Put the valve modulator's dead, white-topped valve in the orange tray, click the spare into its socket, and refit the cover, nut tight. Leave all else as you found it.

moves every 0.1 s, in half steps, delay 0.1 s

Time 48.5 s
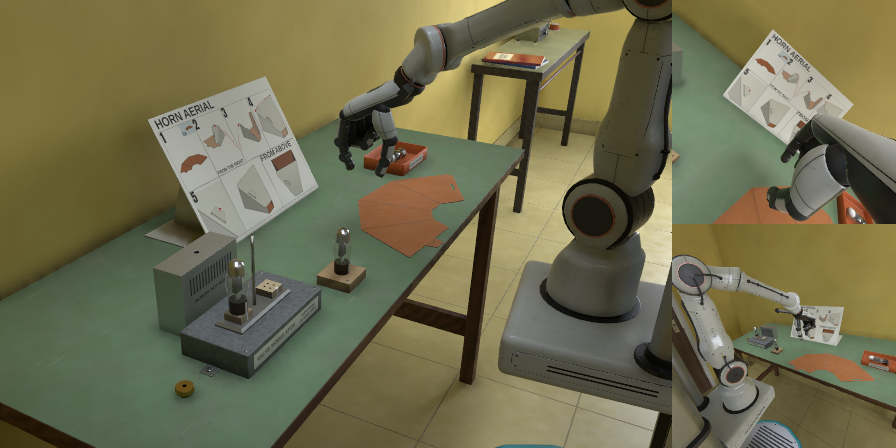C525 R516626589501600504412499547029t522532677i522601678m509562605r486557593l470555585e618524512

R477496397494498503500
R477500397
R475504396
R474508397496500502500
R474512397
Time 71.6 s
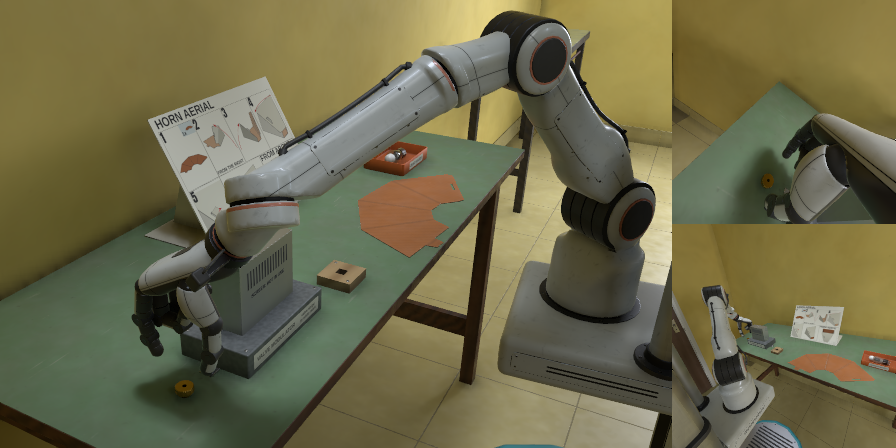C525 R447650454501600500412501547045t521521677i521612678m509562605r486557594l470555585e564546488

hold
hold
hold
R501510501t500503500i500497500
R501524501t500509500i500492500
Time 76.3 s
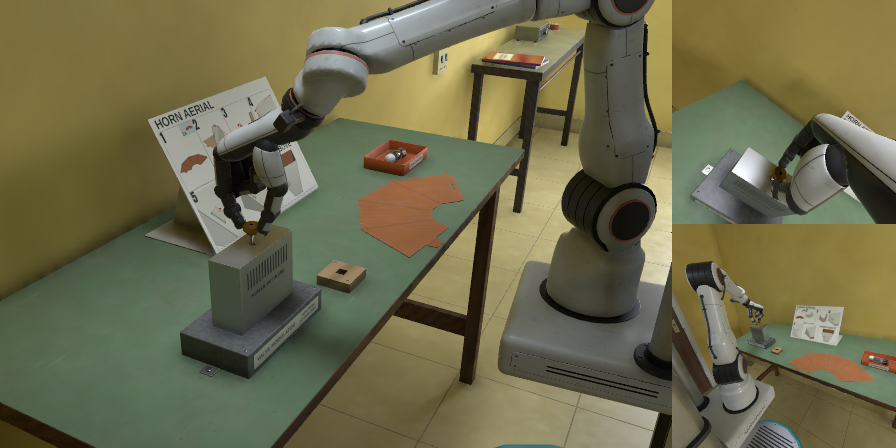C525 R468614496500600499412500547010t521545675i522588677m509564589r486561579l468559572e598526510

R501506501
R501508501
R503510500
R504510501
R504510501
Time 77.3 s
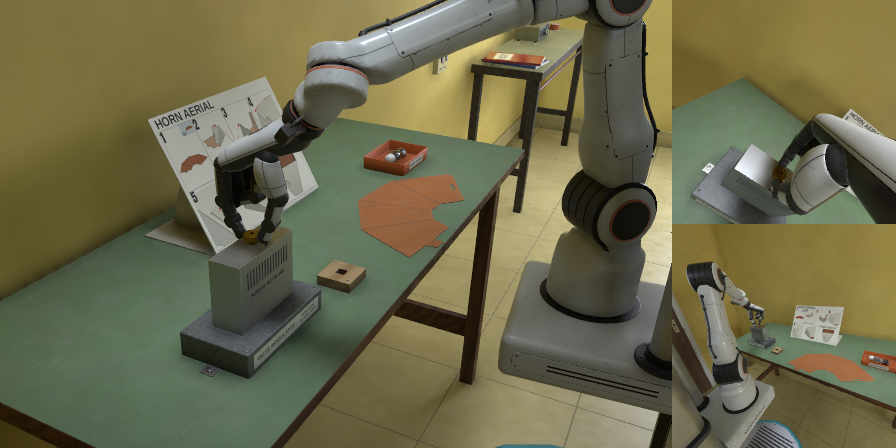C525 R468618495500600500412500547010t521545675i522588677m509564589r486561579l468559572e597526510

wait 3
Rt500510498i501489497
R503496503t500504499i500496499
R503494503t500499500i500501500
hold
R501496501t500499500i500502500
Rt500498500i500502500
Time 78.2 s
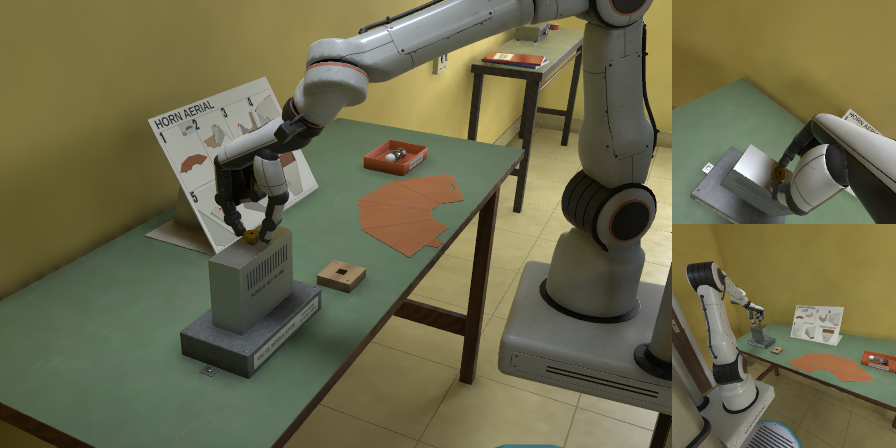C525 R468618496500600499412500547013t521543676i522590677m509564589r486561579l468559572e598526510

Rt500495500i500504500m500500501r500500501l500500501
R503498503t500489500i500511500m500501505r500499502l500500504
R506498508t500484501i499516501m500497510r500497508l501497507
R510500515t500482501i499519501m500500508r500498505l502495506
R520500522t500482500i499518500m500500508r500496506l501498506
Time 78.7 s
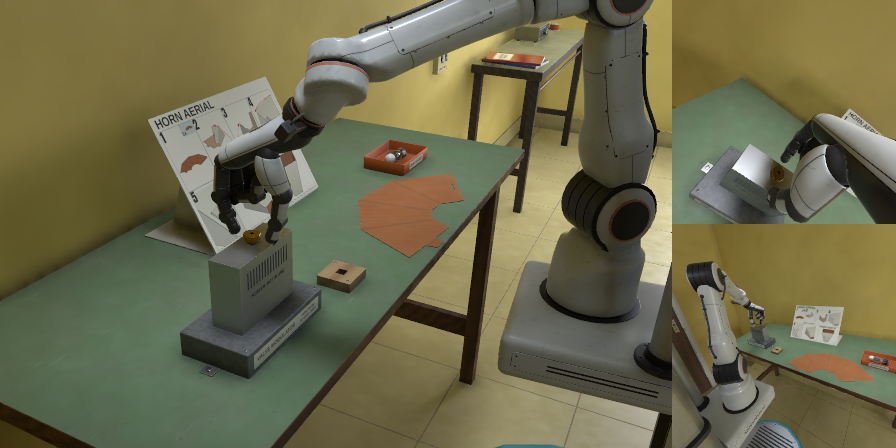C525 R469618497500600500412500547033t521529676i522605678m509562597r486559585l469557578e598526510

R530498523t500485500i500514500m500500506r500497505l501499505
R544498509m500499505l501500503
R556498490r500500503l501500502
R567500467r500501502
R570502453r500501502
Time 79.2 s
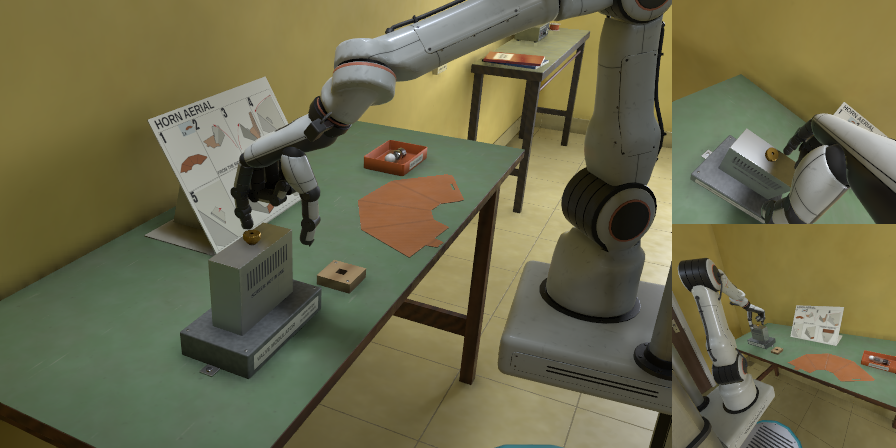C525 R479618498499600499412500547060t521511677i521622678m509562605r486556591l470555584e607525513

R543502458r500501502l500500501
R506500467
R475500468500500497500r500501501
R458500468
R448498473i502507500
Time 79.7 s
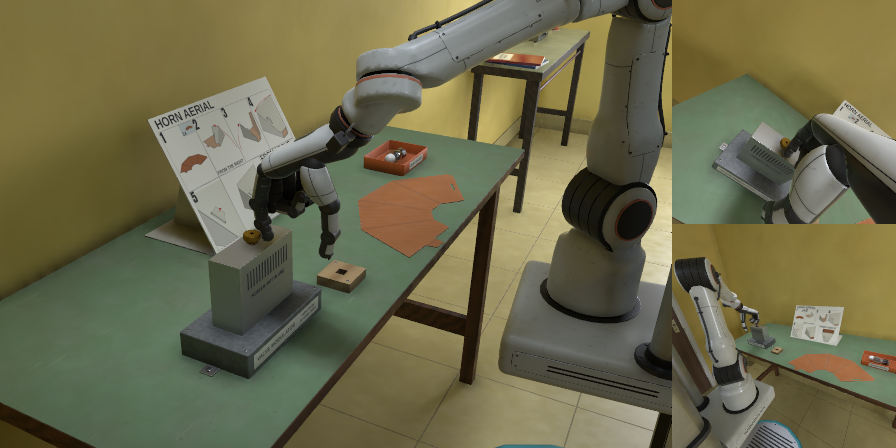C525 R484618488500600500412500548056t521510677i520613678m509562605r486557594l469556585e610525513

R452500490i502514500
R472500512i500518499
R498500528i500511499
R525498535i499502500
R543498536
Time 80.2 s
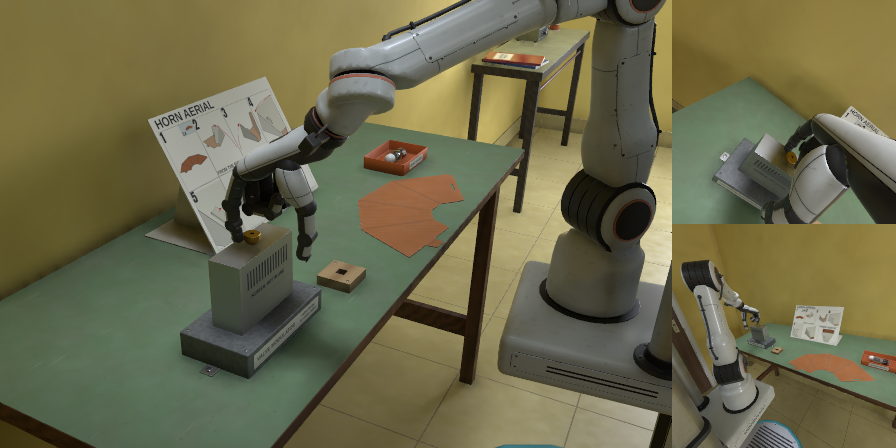C525 R477619488500600500411500546064t521511677i523630677m509562605r486557594l469556585e603525510

R552498527i497491501
R548500513i498484501
R530500492i501482501
R505498477
R480498469i501499500
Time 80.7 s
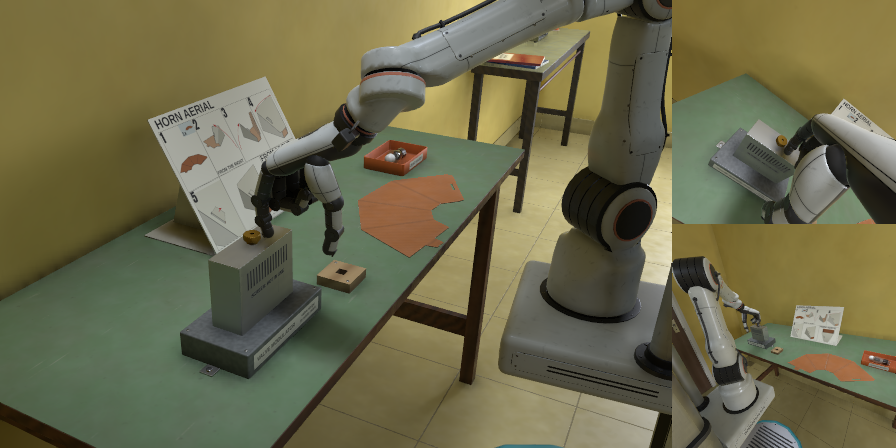C525 R487618491499600500412499547059t521510677i521620678m509562605r486557594l469556585e613524514

R461500468i500503500
R453500477i501508501
R453500491i501514501
R471500513i500517500
R498498528i499510499
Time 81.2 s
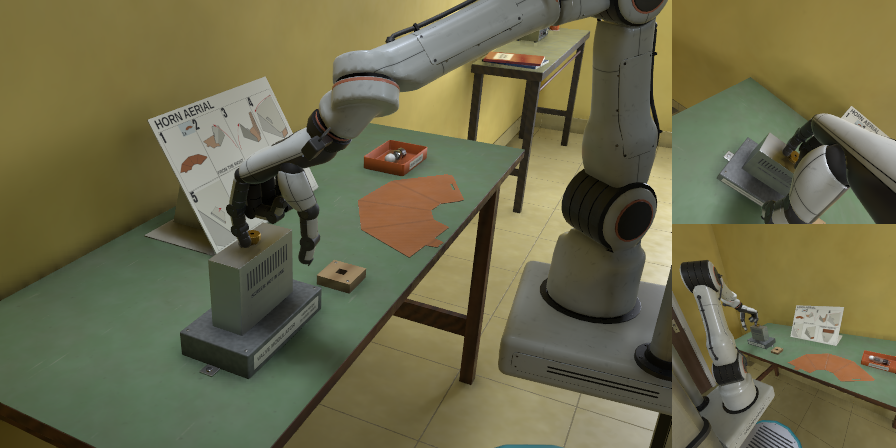C525 R477619485500600500412500547060t521511677i522622679m509562605r486557594l469556585e603525510

R525498535i499502500
R543498536i499497500
R553500529i498491500
R551500513i498484501
R530498492i501482501
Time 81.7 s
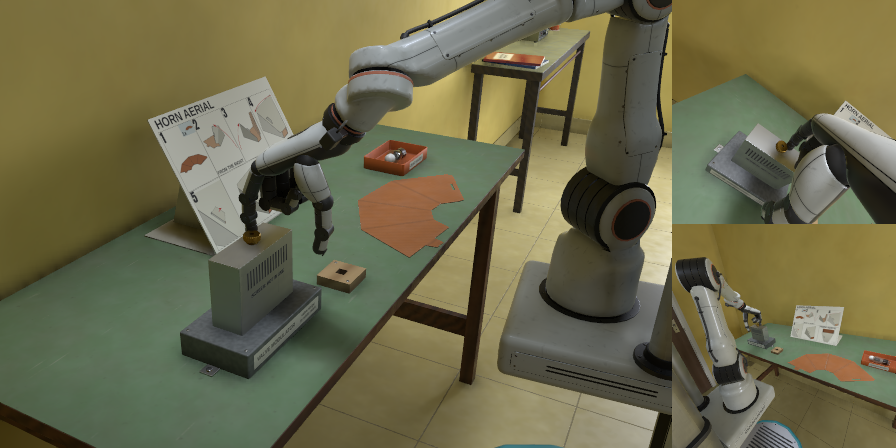C525 R484619493500600500412500547065t521510677i520631677m509562605r486557594l469556585e610525513

R505498477
R480500469i501500500
R461500468i501504500
R453498477i501508501
R453500491i500514501
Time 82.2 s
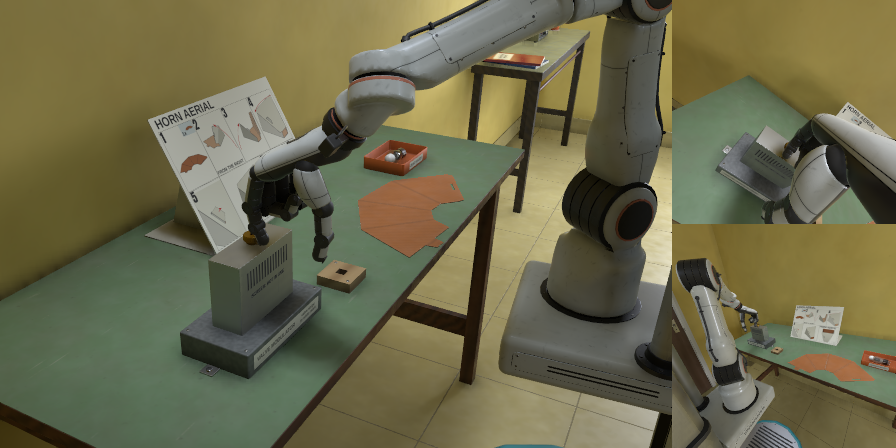C525 R482618485500600500412500547054t521511677i522611677m509562605r486557594l469556585e607525512

R471500513i499516500
R498500528i499509499
R526498536i500501500
R545498537i500497500
R553498529i498490501
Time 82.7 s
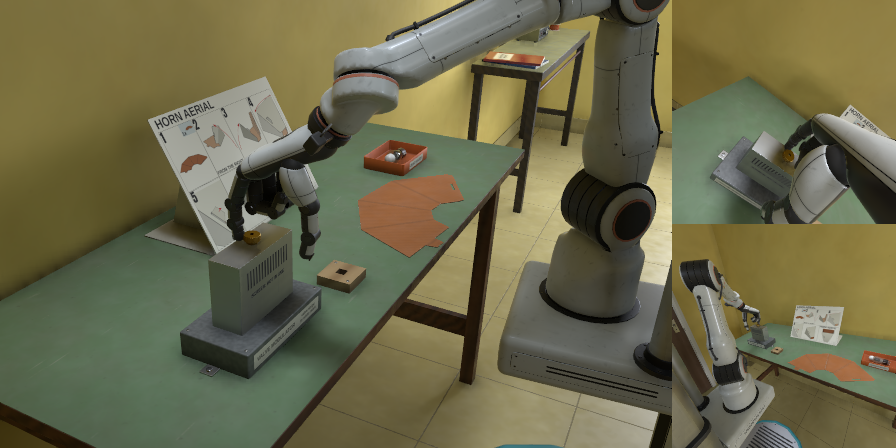C525 R479619490500600500411500546067t521511677i523635677m509562605r486557594l469556585e604525511

R551500513i498483501
R531498491i501482501
R505498477
R478500471i501500500
R460500470i500503500
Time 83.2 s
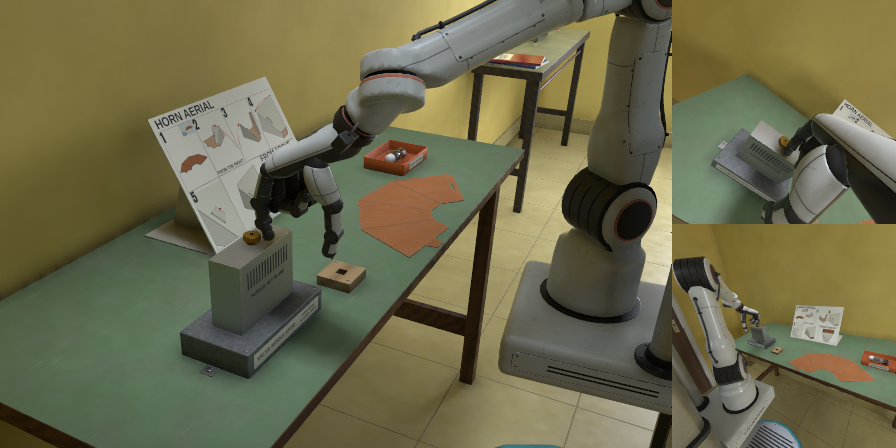C525 R486619489499600500412500547058t521510677i521617678m509562605r486557594l469556585e612524514

R453498477i500508501
R456500491i500514501
R472500512i500518500
R498500528i500511499
R525498535
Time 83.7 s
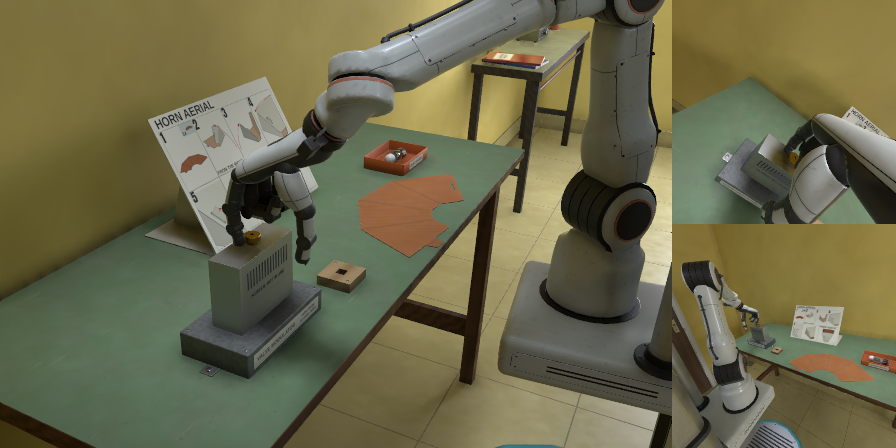C525 R476619486501600500412500547062t521511677i522626678m509562605r486557594l469556585e602526510

R545498537
R552498530i498494500
R549500519i498486501
R526500514i500483502
R500498517i500489501
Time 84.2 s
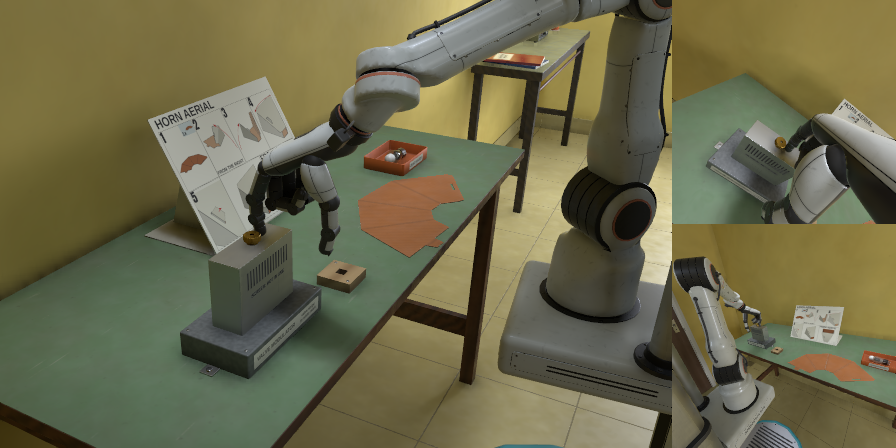C525 R486619493499600500412500547063t521510677i521626677m509562605r486557594l469556585e612524514

R493498516i500497500
hold
hold
Ri500501500
R503498500
R510498490
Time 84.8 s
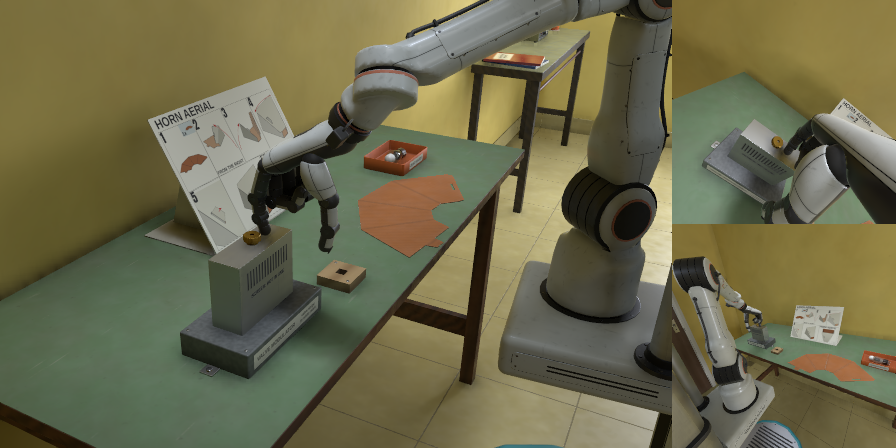C525 R485619495500600500412500547060t521511677i521621678m509562605r486557594l469556585e612524514

R515498478
R509498476
R497498475
R475500471
R458498468
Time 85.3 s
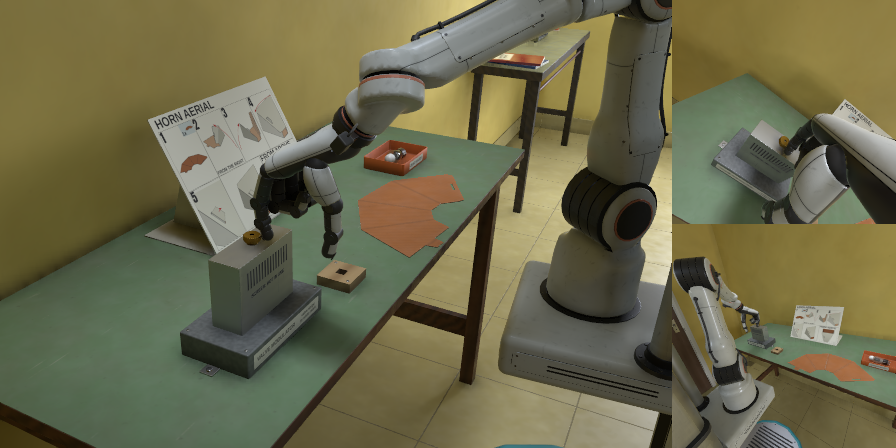C525 R486619489500600500412500547059t521511677i519619677m509562605r486557594l469556585e612524513

R450500474i503507501
R455502490i502514501
R472500512i501517500
R498498528
R525496535i499499500
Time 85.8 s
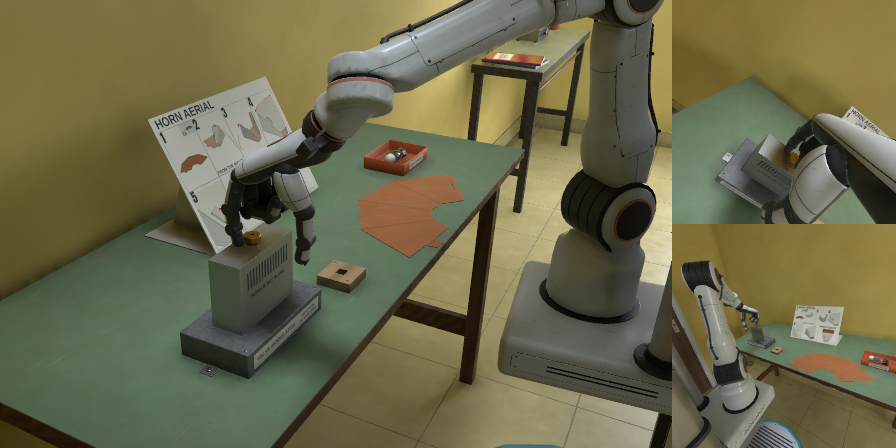C525 R476619486501600500412500547062t521511677i522626678m509562605r486557594l469556585e601526510

R543498536i499496500
R552500530i497490500
R553500514i497482501
R532498489i500479502
R507498476i501490501
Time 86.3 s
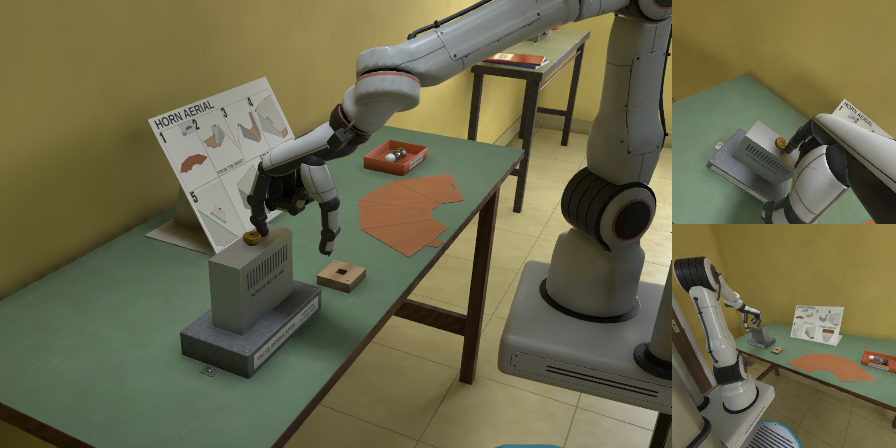C525 R486619492499600499412500547060t521510677i520622678m509562605r486557594l469556585e612524514

R478500468i501501500
R460500470i501505500
R454500478i500508500
R456500491i500513500
R472500512i499516500
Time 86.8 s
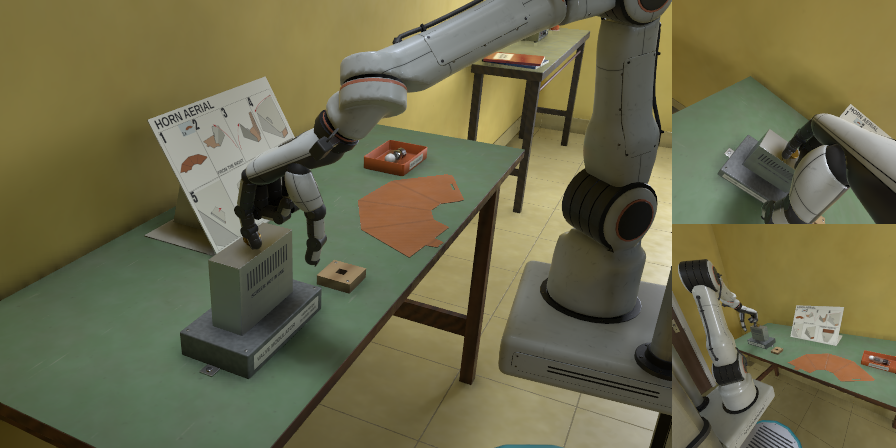C525 R479619484500600500412500547056t521511677i522615678m509562605r486557594l469556585e604525510

R498498528i500509499
R525498535i500501500
R543498536i500497500
R553500529i498491501
R553500514i498483501
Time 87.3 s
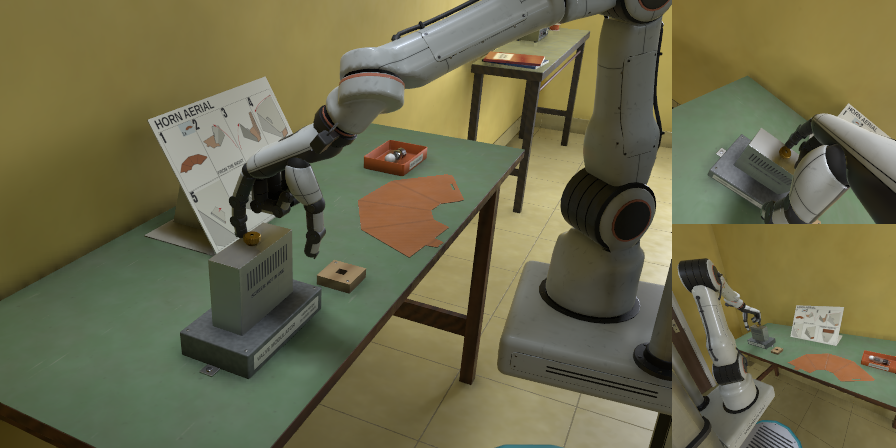C525 R482619492500600500411500546068t521510677i520637676m509562605r486557594l469556585e609525513

R532500492i500480502
R505498474i501488501
R478500468i501500500
R461500468i500504500
R454500478i500509500
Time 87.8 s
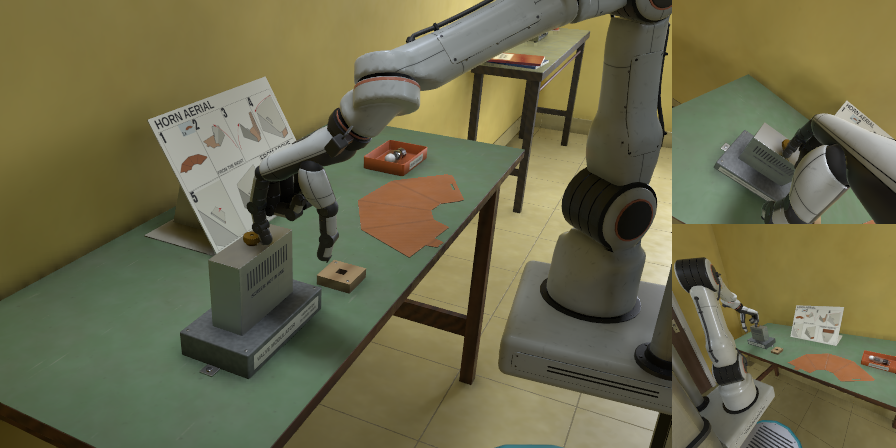C525 R484619487500600500412500547055t521511677i521611678m509562605r486557594l469556585e609525513

R456500491i500514500
R473498513i500516500
R499498527i500509499
R525498535i500499500
R543498536
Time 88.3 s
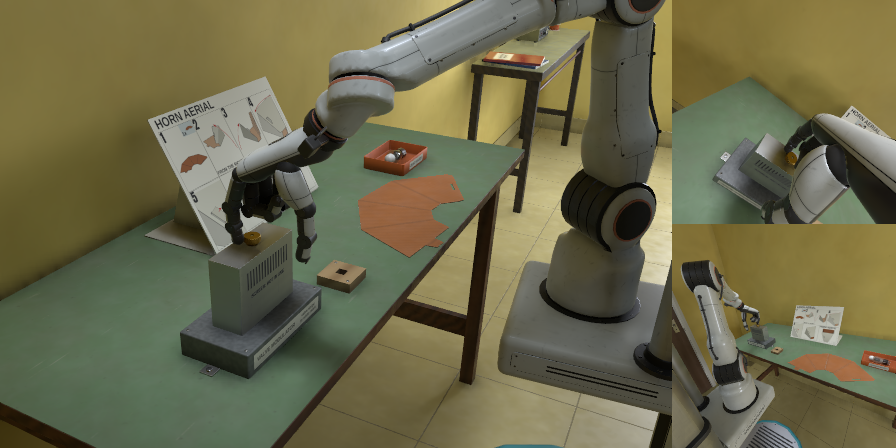C525 R477619487500600500411500546064t521511677i522629678m509562605r486557594l469556585e602525510

R553500529i498490501
R553500514i498482501
R531500491i501480501
R507500476i501489500
R480500469i500501500
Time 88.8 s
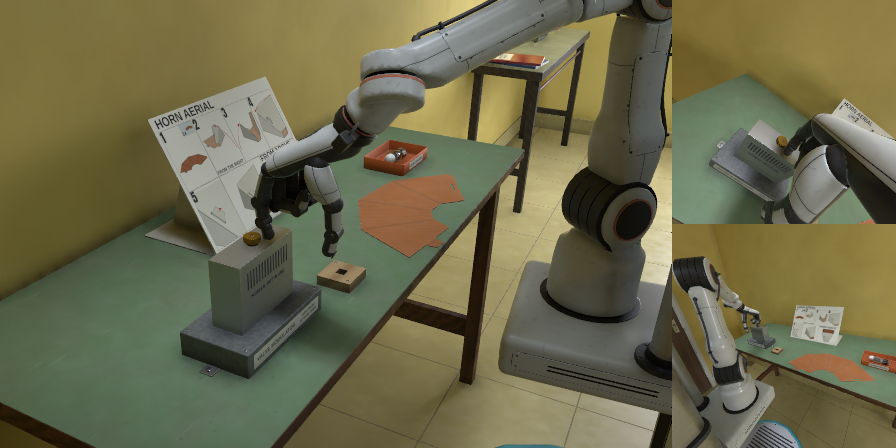C525 R486619491499600500412499547058t521510677i521618678m509562605r486557594l469556585e612524514

R461498468i500505500
R453498477
R455500490i501513501
R472500512i500516501
R498500528i500509500
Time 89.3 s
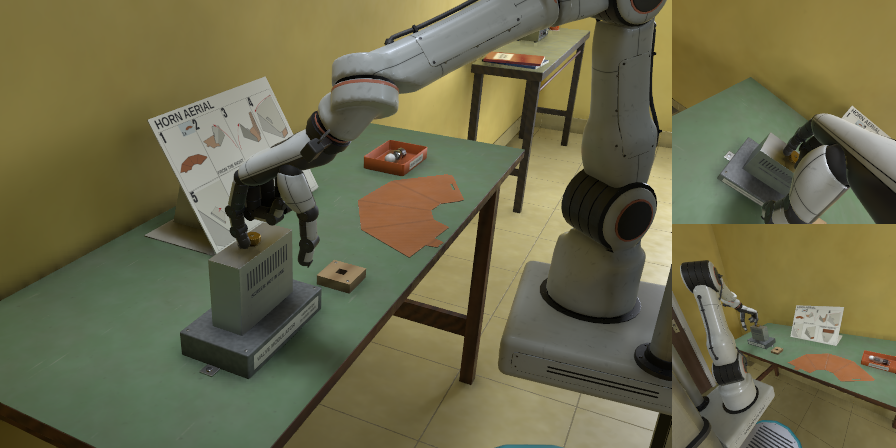C525 R477619484500600500412500547060t521511677i522622678m509562605r486557594l469556585e602526510

R526498536i500501500
R543498536i499497500
R553498529i498491500
R551500513i498483501
R531500491i500480501
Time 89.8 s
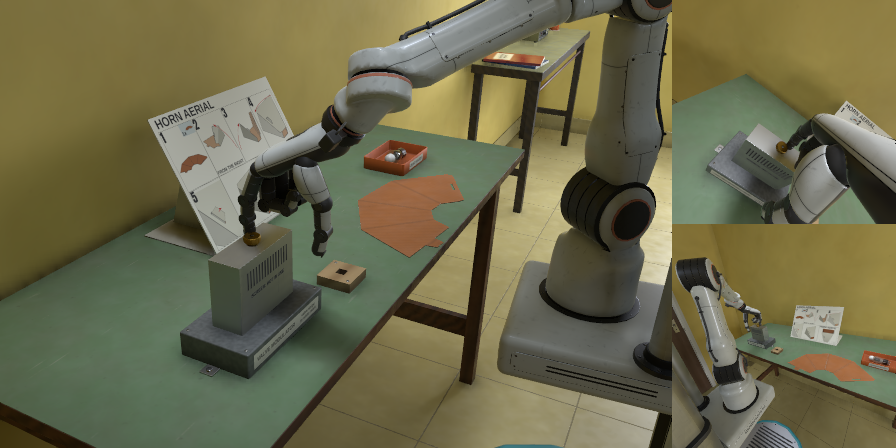C525 R484619493500600500412500547065t521510677i520632677m509562605r486557594l469556585e609525513

R507498476i501488500
R480498469i501500500
R461498468i501504500
R454500476i500509500
R455502490i500514501
